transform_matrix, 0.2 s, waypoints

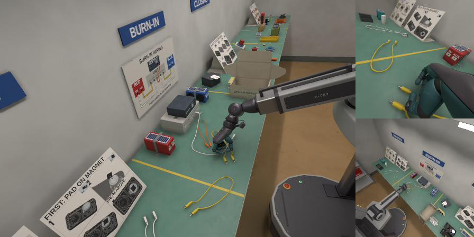R 609 109 31, -22 30 -93, 90 42 -7, 6, tips 18 30 104, 18 66 105, 7 36 87, -9 31 78, -18 32 70. Base. Camera 553 820 785, 29 -76 -58, -96 -25 -15
matrix: -0.368 0.905 -0.216 0.609 0.855 0.420 0.305 0.109 0.366 -0.072 -0.928 0.031; gripper: 0.006; thumb: 0.018 0.030 0.104; index: 0.018 0.066 0.105; middle: 0.007 0.036 0.087; ring: -0.009 0.031 0.078; little: -0.018 0.032 0.070
base: 0.000 0.000 0.000

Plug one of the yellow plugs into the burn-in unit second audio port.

matrix: -0.351 0.902 -0.252 0.600 0.850 0.420 0.318 0.122 0.393 -0.103 -0.914 0.016; little: -0.017 0.032 0.070
